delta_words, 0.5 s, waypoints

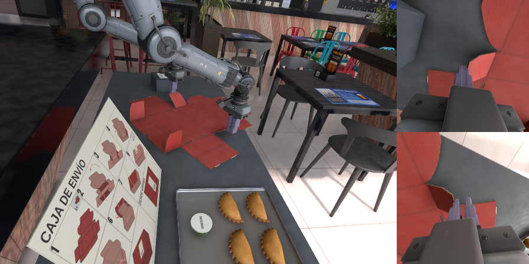R 203 509 822, 1 100 -1, 66 -1 -75, 12. L -71 511 1128, -1 100 1, 67 1 -74, 0. Base. Camera 566, 7 55 83, 99 -12 0

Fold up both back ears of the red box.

R left 51 up 17 away 56 tipaway 0 open 2 L right 50 up 19 near 57 tipright 1 open 1 B500500500
